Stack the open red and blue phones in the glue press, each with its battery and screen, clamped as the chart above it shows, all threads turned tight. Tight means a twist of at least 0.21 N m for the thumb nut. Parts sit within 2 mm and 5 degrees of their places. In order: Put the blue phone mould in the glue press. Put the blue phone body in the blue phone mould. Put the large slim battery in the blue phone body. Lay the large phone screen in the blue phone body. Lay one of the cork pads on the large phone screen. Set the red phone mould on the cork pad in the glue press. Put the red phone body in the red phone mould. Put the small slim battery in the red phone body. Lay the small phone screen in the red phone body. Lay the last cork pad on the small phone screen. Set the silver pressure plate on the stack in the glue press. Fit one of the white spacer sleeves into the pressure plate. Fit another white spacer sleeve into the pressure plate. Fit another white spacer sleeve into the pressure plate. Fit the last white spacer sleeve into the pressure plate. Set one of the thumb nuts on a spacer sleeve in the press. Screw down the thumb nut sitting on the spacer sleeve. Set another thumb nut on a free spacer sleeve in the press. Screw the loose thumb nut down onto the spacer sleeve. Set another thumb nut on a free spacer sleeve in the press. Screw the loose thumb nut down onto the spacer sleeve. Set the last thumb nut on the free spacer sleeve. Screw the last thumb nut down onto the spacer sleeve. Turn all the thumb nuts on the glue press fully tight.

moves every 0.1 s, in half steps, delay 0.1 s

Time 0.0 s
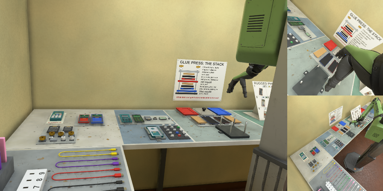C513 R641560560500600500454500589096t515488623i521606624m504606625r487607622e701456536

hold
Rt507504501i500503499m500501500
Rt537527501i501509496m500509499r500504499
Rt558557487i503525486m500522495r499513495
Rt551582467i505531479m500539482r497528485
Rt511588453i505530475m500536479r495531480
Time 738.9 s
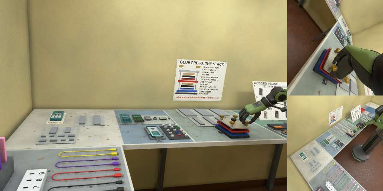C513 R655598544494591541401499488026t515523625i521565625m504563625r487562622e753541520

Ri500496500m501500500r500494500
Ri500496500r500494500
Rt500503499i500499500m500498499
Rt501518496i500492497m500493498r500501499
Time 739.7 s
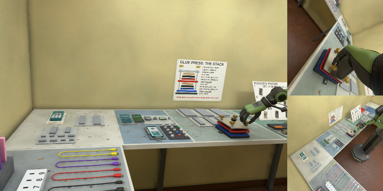C513 R655598544495592539401499490019t514527624i522560625m503562626r487556621e753541521

R495498502480528500500t506533487i498483493m502487494
R495498502478530501500t507537484i498482492m502486494
R495496502479532503500t507539482i498482492m501485493
R495498504479530503500t502536483i498482492m501481492r500498500
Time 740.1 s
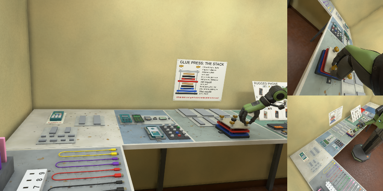C513 R655598543501597526401498511013t519531623i522555623m504563626r487556621e751543522

R494498507480530504500t500534484i498486494m501480491
R497498508480530504500t498529486i498487494m501483494r500497500
R502498510481530506500i498486494m500484494r500497500
R508500508481532506500i498482492m500486494r500497500
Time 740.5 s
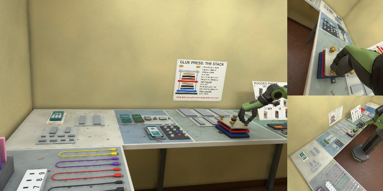C513 R653597544502599511405498532000t524547619i523554624m505558625r487554621e749543524

R509500505480532509500t497521488i495480491m500486494r500497500
R509500505480530509500t497521488i495479490m501485494r500497500
R511502504487520506500t498521488i499478489
Ri498477489m502484493r500498500
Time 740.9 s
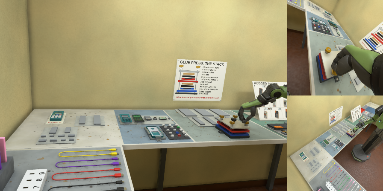C513 R652597544495600498415497552000t522549618i521555625m502557626r487550621e750542527

Rt499521488
Ri499476489r501495498
Rt499522488m504484493r501494497
R512504501t499522487i498475488
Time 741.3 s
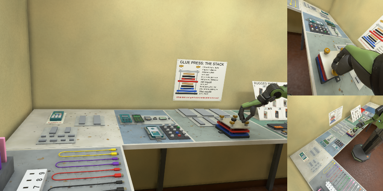C513 R652597544494600497415497553000t521549619i521555625m500556626r487548621e750542527

R504498498500500500500t499523486m505484492
Ri497474488m505484492
Rt499523486r501497499
hold
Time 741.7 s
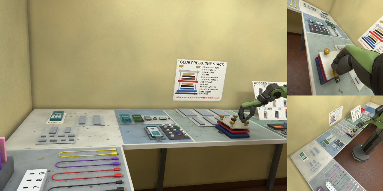C513 R652596544494600497415496553000t521549619i522555626m507554626r488545620e750542527

hold
Rt500523487
Rt499518490i497479490m497488493r500501500
Rt496499499i499497498m497501498r499511502
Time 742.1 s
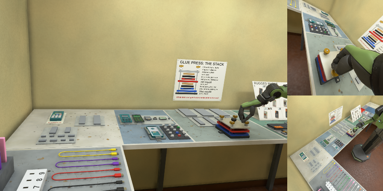C513 R652596544494600497415496553000t520549620i522555626m507554626r488546620e750542527

Rt495478503i499514501m499513500r499522502
Rt494472503i500517500m500515499r498523502
Rt495472504i500516501m499514499r501512500
Rt494475504i500508500r501508500
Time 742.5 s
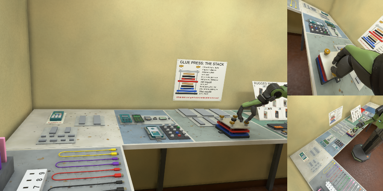C513 R652596543494600497415496553027t517527622i522570626m505568625r486568622e750542527

Ri499502500
Rt499499500i499500499r500503500
Rt501505500m500500501
Ri500499499
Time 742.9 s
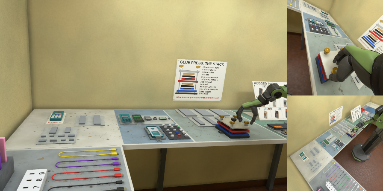C513 R653596544494600497415497553039t514518624i521572626m504572625r487572622e750542527

Rt501504500
hold
hold
R507506501509488490500t500500501i500501500m500501500r500501500
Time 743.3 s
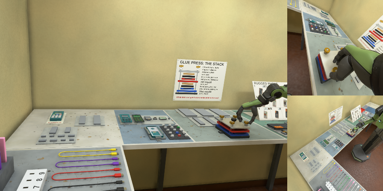C513 R653596544494600497415497553035t515522624i521571625m504572626r487572622e750542527

R514512502517476484500
R514510502521468484500t500499500
R512506501521466488500
R509504500523464492500
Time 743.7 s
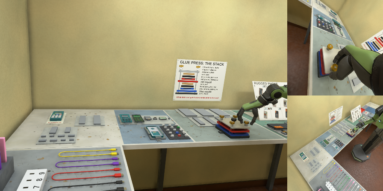C513 R656598545504599511406500534037t515521624i521572625m504573626r487573622e750542526

R506504499524462494500
R504502498524460496500
R503502497525460498500
R502502495526462499500
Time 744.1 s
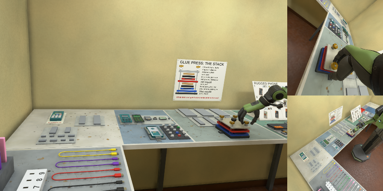C513 R657599546501595530400500506037t515521624i521572625m504573626r487573622e752541524

R502502495524466500500
R503502497515478500500
hold
hold
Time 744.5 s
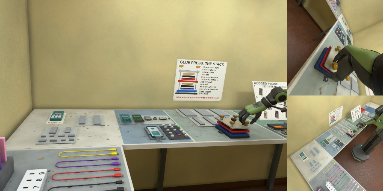C513 R657599545495591541401500489037t515521624i521572625m504573626r487573622e754540523

R497496497499500503500
R494494496t500504500i500496500m500495499r500495500
R494494496499500503500i500495500m500494499r500494500
Rt500504500i500495500m500494500
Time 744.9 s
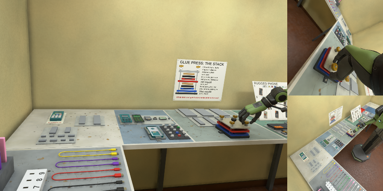C513 R656598545494591540401499489031t515524624i521569625m504569625r487569622e754540522

Rt500504500i500495500m500495500r500494500
Ri500495500m500496500r500494500
Rt500503500i500495500m500495500r500494500
Rt500504500i500499500m500495500r500494500
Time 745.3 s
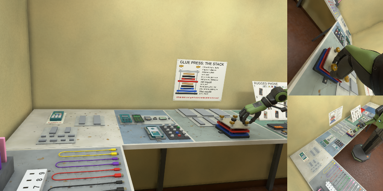C513 R656598545494591540401498489023t515527624i521565626m504564625r487562622e754540522

Rt500499500i500498499m501500500
Rt501514496i499490497m501497498
Rt503526491i499483495m501493497
R500500500498502501500t503528490i499482494m500492496
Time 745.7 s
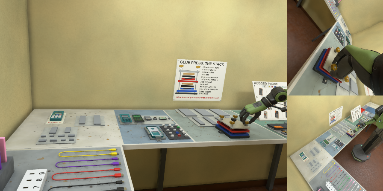C513 R656598545494591540401498489020t515529624i521564626m504563625r487558622e754540522

R498500501491512500500i499482494m500491497r500499500
R499498503484524498500t504527490
R497498503479530498500
R497498503480530500500i499481493
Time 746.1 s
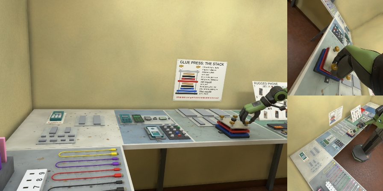C513 R656598545499595531400498503019t514530624i521564626m504562625r487557622e752541523

R497498503481530502500
R499498503479530503500
R499498503480532504500
R499498503480530504500t505528489i499480493m501491496
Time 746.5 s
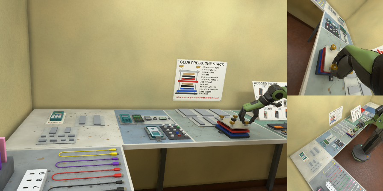C513 R656598545503599516403498526019t514529624i521564626m504562625r487557622e751542526

R499498503481530506500t505532487i499478492m501490496
R499498503482530508500t505528489i499480493m501492497
R499498503480532509500t505532486i499479491m500491496
R499498503480530509500t506536484i499477490m500490496
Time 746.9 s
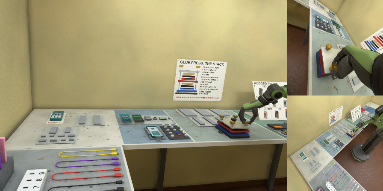C513 R656598545499600502412499547018t514529624i521563626m504561625r487557622e751541528

R498498501488518508500t506538482i499476489
Ri499476490
Rt507538482
R497498499500500500500t508537482
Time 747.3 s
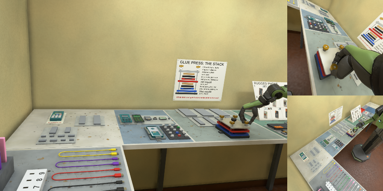C513 R656598546496600497416499555018t514530624i522563626m504561624r487557622e752540529

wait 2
Rt504520494i498487496m501495498
Rt499500500i500499500m500499500
Rt500499500i500501500m500501500r500502500
Rt500498500i501503500m500503500r500503500
Rt500498500i500504500m500504500r500505500
Rt501494499i500507499m500508500r500512500
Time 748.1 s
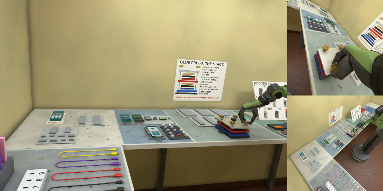C513 R655598545496600497416499554025t513526624i522566626m504564625r487560622e751540529

Rt502493500i499507500m500508501r500513500
Rt502496500i499505500
Ri499502500
Rt500501500
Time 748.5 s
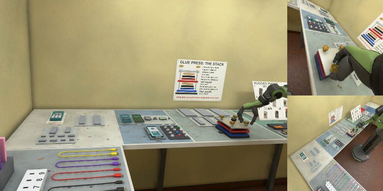C513 R655598545496600497416499554037t515521624i521572625m504572626r487573622e751540529

Rt500501500
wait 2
R501500497509486496500
R500500496518472492500
R500500496524464489500
R500502496524464489500
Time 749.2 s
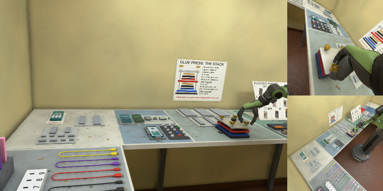C513 R655598545500600505410498543037t515521624i521572625m504572626r487573622e751541527

R500502496525462491500
R499502494524462494500
R501502493524462496500
R504502494525462498500
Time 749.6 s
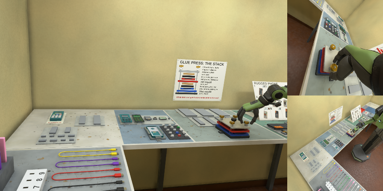C513 R655598545502597523401498516037t515521624i521572625m504572626r487573622e751542524

R505502496526462499500
R503502497524466500500
R503502497514480502500
R501500497505492502500
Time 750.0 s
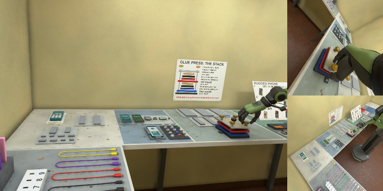C513 R656598545494592540401498490037t515521624i521572625m504572626r487573622e754540522

hold
hold
Rt500504500i500495500m500495500r500495500
Rr500494500
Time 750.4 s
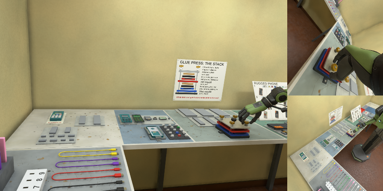C513 R656598545493591540401498488035t515522624i521572625m504571626r487572622e754540522

Rt500504500i500495500m500494500r500494500
Rt500504500i500495500m500494500r500494500
Ri500495500m500494500r500494500
Rt500503500i500494500m500494500r500494500
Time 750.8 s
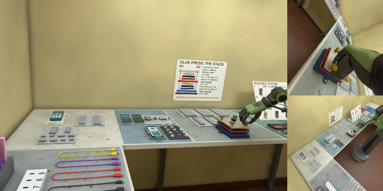C513 R656598545493591540401498488024t515526624i521566626m504564626r487564622e754540522

Rt500499500i500498499m500498499r500494500
Rt501514496i499491497m501495497
Rt503529490i499484494m501491496
Rt505539482i499477491m501488494
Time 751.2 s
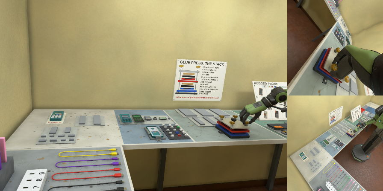C513 R656598545493591540401498488020t515529624i521564625m504563625r487558622e754540522

R500500500497502499500t504537483m501487494
R498500501490514498500t503533485r500499500
R495498502481526497500t501525490i498481493m500487495
R495498504478532499500t500524491i498483494m500488495
